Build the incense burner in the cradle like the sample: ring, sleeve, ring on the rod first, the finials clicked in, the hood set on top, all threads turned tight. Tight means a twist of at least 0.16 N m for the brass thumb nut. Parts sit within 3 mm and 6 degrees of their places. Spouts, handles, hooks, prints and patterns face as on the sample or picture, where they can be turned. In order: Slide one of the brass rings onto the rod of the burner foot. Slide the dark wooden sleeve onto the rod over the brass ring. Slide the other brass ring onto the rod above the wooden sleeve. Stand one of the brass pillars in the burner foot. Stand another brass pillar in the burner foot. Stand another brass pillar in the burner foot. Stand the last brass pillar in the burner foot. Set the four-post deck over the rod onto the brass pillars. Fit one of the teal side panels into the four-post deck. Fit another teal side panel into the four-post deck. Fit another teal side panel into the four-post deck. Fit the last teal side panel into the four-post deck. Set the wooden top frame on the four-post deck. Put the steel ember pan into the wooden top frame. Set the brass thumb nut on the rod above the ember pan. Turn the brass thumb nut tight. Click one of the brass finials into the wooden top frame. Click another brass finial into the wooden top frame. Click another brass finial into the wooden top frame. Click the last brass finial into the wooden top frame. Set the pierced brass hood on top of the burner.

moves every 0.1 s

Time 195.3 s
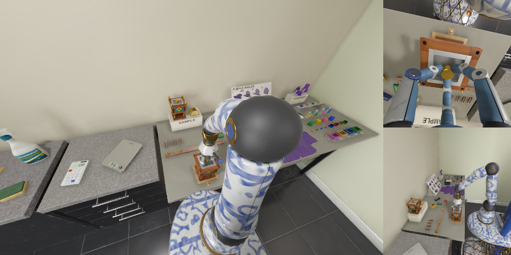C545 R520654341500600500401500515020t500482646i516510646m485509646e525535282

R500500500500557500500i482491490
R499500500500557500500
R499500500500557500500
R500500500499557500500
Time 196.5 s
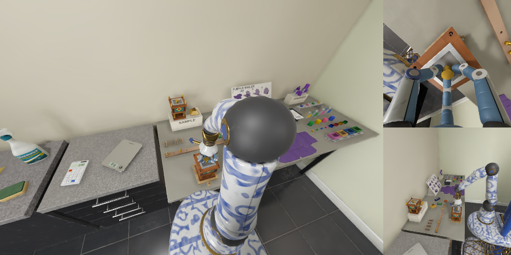C545 R520654341500600500586500551020t500482646i516510646m485509646e523535281

R500500501500557500500
R500500501500557500500
R501500500500557500500
R501500500500557500500t500511495i487493494m512493494
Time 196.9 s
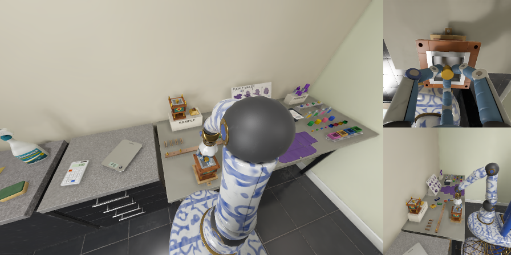C545 R520654341500600500596500472020t500482646i516510646m485509646e523535281

R500500500500555499500t500504498i495498498m504497498
R500500500500551499500t500499500i501500500m499500500
R500500500500542500500t500499500i501501500m499500500
R500500500500532500500t500498500i501501500m498501500
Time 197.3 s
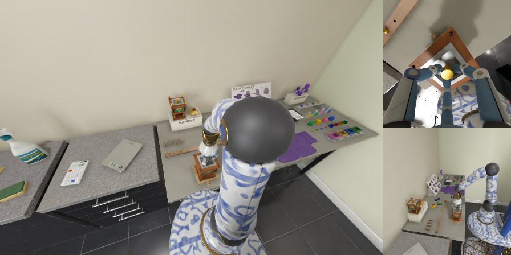C545 R520654341500600501557501418024t500480647i517511646m484510646e523535281

R500500500500518500500t500498500i501501500m498501500
Rt500497500i502502500m497502500
R501500500500501500500
Rt500498500i502501500m498501500
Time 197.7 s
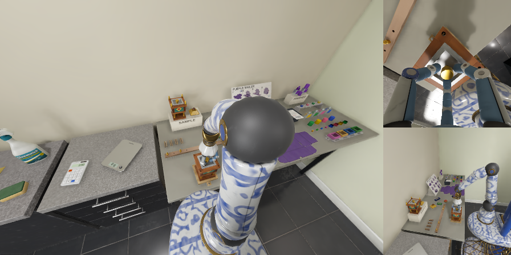C545 R520654341500600501548501412029t500477647i519512646m481511646e523535281

Rm498501500
Rt500499500i502500500
R500499500499491500500
R500499500499476500500
R500500500500461501500
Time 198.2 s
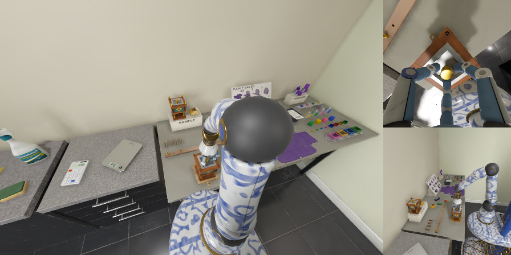C545 R521653341500600500561500421032t500476647i521512646m479512646e523535281

R500500500500450501500
R500499500500446501500
R499499500500444500500
R500500500500443500500
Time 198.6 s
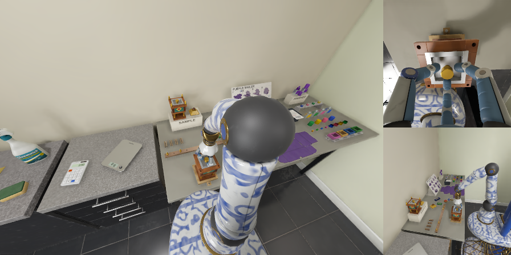C545 R520653341500600500599500484032t500476647i521512646m479512646e523535281

R500500500500443501500
R500500500500443501500
R500500500500443501500
R500500500500443501500
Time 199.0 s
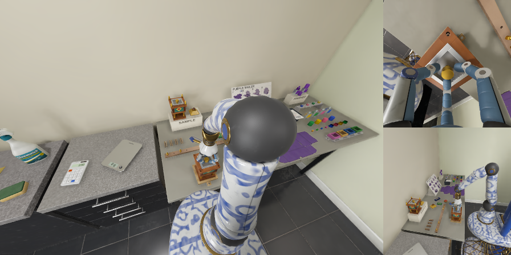C545 R520653341500600500579500561032t500476647i521512646m479512646e524535282

R500500501500443501500
R500500500500443501500
R500500500500443501500
R500500500500442501500
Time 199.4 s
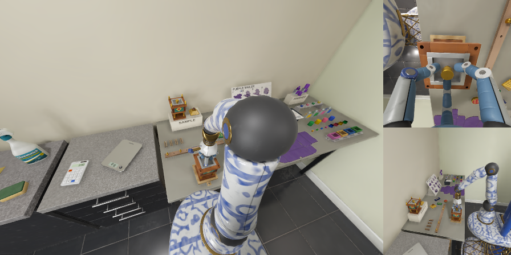C545 R520654341500600499509501600032t500476647i521512646m479512646e524535282

R500499500500443500500
R500499500500443500500
R500500500500443501500
R500500500500443501500
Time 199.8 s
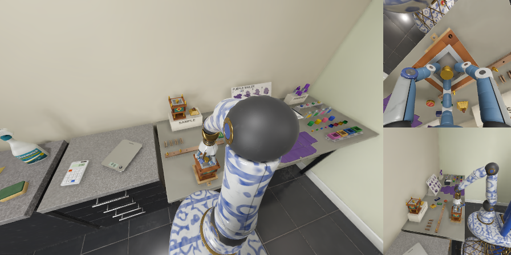C545 R520653341500600499433500574032t500476647i521512646m479512646e525535282

R500500500500443501500
R500500500500443501500
R500500501501443501500
R500500501501443500500
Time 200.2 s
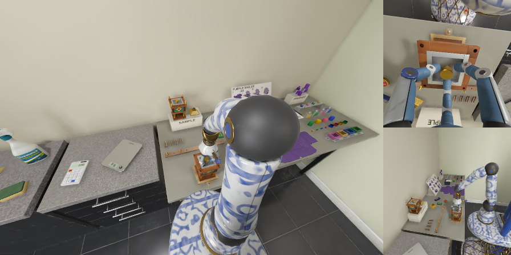C545 R520654341500600500400500502032t500476647i521512646m479512646e525535282

R500500500500443500500
R500500499500444500500t500505500i496498500m504498500
R500500500500446501500
R500499500500453501500t500505500i496498500
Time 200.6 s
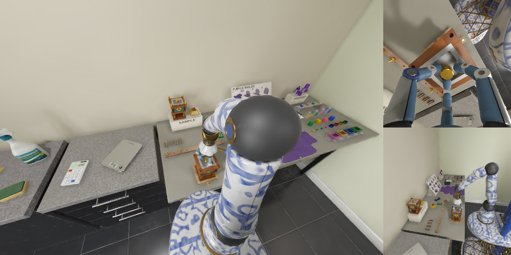C545 R520654341500600500429500429027t500479647i519511646m481511646e525535282

R500499500500462501500t500505500i496497500m504498500
R500500500500475500500t500501500i496497500m504498500
R500500500500489500500i500499500m504498500
Rt500505498i496497498m504498498
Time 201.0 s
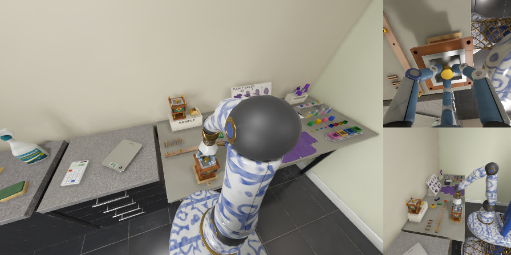C545 R520653341500600499461499408022t500480647i517510647m484509647e526535282

Rt500511495i490494494m510494494
Rt500515493i484491491m514492491
R500500500501508500500t500511495i488492494m511493494
R500500499501524500500i488492494m511493494
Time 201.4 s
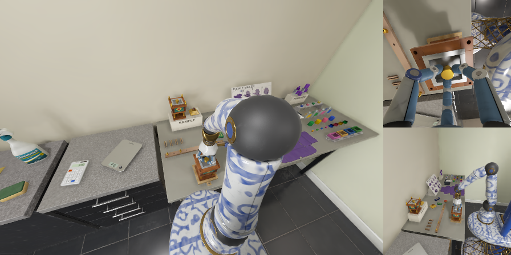C545 R520654341500600500458500409020t500482646i516510646m485509646e526535282

R500500499500539500500
R500500500500550499500t500512495i486492493m512492493
R500500500500555499500t500513494i484491492m514491492
R500500500500557500500t500515493i483490490m515490491
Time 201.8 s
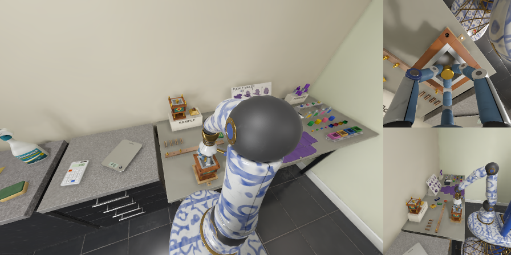C545 R520654341500600500411501455020t500482646i516509646m485509646e525535282

R501500500500557500500
R500500500500557500500
R500500500500557500500
R500500500500557500500
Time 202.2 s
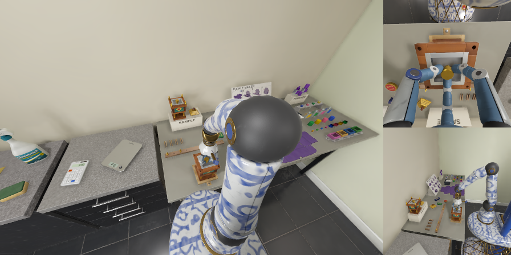C545 R520654341500600501406500534019t500483646i516509646m485509646e525535282

R500500500500557500500
R500500500500557500500
R500500500500557500500
R500500500500558500500
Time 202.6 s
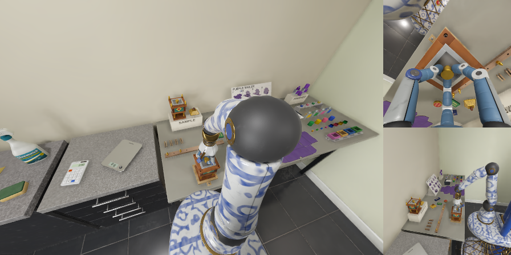C545 R520654341500600501461499592019t500482646i516509646m485509646e525535282

R500500500500557500500
R500500500500557500500
R500500500500557500500
R500500500500557500500e495500500
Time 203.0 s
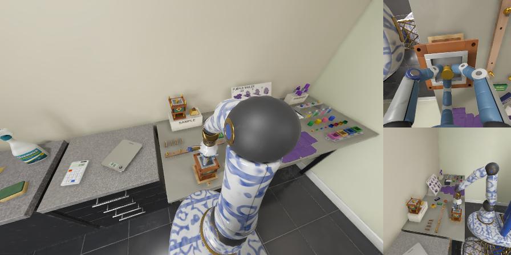C545 R520654341500600501541499591019t500482646i516509646m485509646e525535281

R500500500500557500500
R500500500500557500500
R501500501500557500500
R501500501500557500500
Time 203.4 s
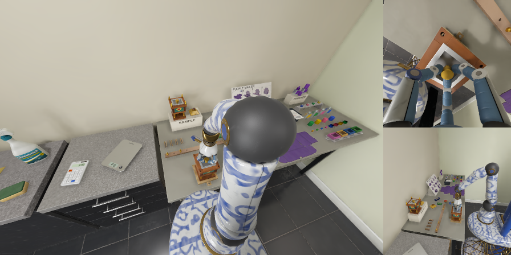C545 R520654341500600501595500532019t500482646i516509646m485509646e523535282

R501500500500558500500
R500500500500557500500
R500500500499555500500t500507497i491495496m508494496
R501500500499553499500t500499500i499500500m501500500
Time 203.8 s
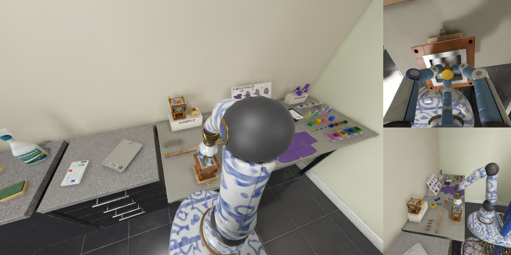C545 R520654341500600500588501453019t500482646i516509646m485509646e523535282

R501500500500547499500i501500500m499501500
R500500500500538500500t500499500i502501500m499501500
R500500500500525500500t500499500i502501500m499501500
R500500500500512500500t500498500i502502500m498501500
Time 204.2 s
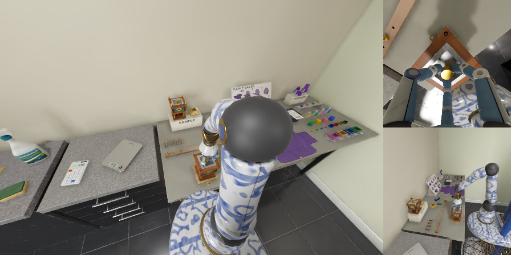C545 R521654341500600500551500414024t500480647i518510646m483510646e523535282

Rt500496500i503502500m496502500
Ri501501500
Ri501501500m498501500
R500500500500491500500i501501500m499500500
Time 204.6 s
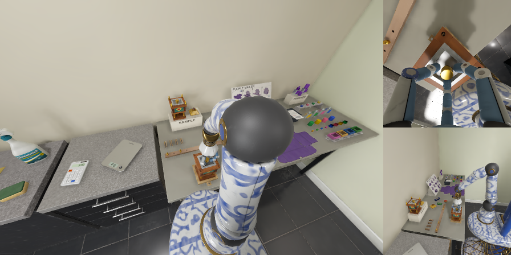C545 R521654341500600500548500412031t500476647i520512646m480512646e523535281

R500500500500476500500m499500500
R500500500499461500500
R500499500500451500500i501500500
R500499500500445500500
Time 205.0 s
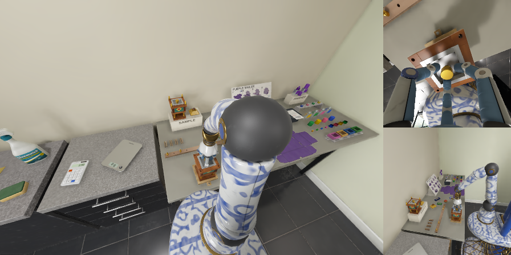C545 R521654341500600500584500446032t500476647i521512646m479512646e523535282

R500500499500443501500
R500500500500443501500
R500500500500443501500
R500500500500444500500
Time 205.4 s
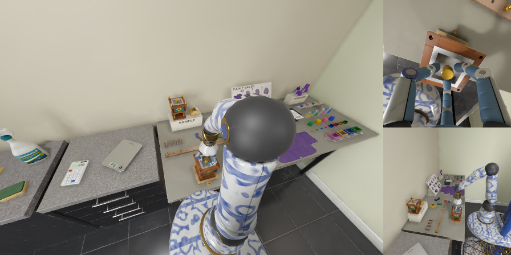C545 R520654341500600500597500525032t500476647i521512646m479512646e524535282

R500500500500443500500
R500500500500443501500
R500500500500443501500
R500500500500443500500
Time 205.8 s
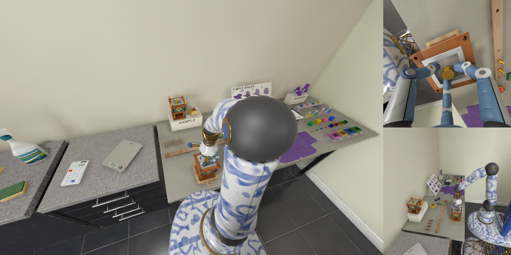C545 R520654341500600500548500588032t500476647i521512646m479512646e524535282

R499500500500443500500
R500499500500443501500
R500499501500443501500
R500500501500443500500
